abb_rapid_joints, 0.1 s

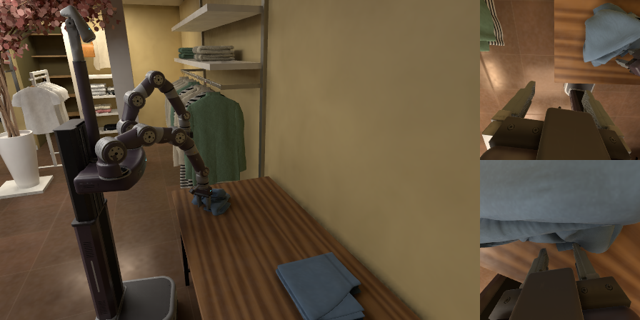R joints -33 76 16 64 0 25 -21, 444 64 33, 0 0 -100, 82 -58 0, 50. L joints 28 20 20 112 0 28 -28, 361 350 289, 0 0 -100, 0 -100 0, 94. Torso joints 864. Base. Camera 414 -1397 877, 15 92 -36, 99 -17 -1
T_ROB_R: MoveAbsJ [-33.4,75.9,15.5,63.5,0.0,25.2,-21.4], vmax, fine, tool0;
T_ROB_R: g_MoveTo 49.9;
T_ROB_L: MoveAbsJ [28.0,19.9,19.8,112.4,0.0,28.0,-28.1], vmax, fine, tool0;
T_ROB_L: g_MoveTo 94.0;
Set_torso [863.9];
Set_base [0.0,0.0,0.0];

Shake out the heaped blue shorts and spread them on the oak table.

T_ROB_R: MoveAbsJ [-33.3,77.6,15.2,62.1,0.1,25.2,-21.6], vmax, fine, tool0;
T_ROB_L: MoveAbsJ [28.0,20.0,19.8,112.3,0.0,28.0,-28.0], vmax, fine, tool0;
